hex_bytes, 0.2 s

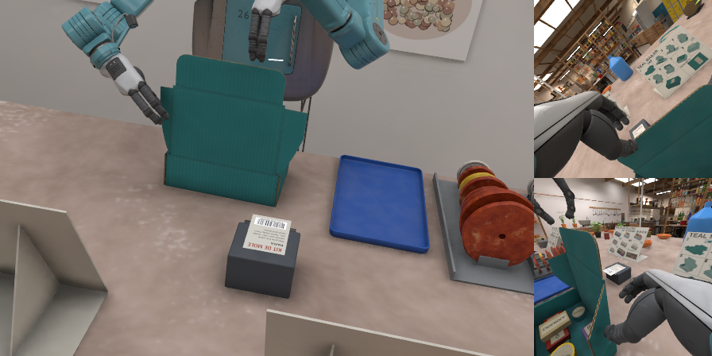R -163 557 1218, 64 74 19, 29 0 -96, 55, tips 15 12 124, 21 82 125, 5 82 125. L 30 403 1190, -3 97 -24, 13 24 96, 30, tips 15 -24 124, 21 -69 125, 4 -69 125. Base. Camera 747, 6 50 87, 99 -12 0

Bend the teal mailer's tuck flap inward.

8028028048008078076D5800800800800800800800800800800800800800800800B1D800800800800800800800800800800800800
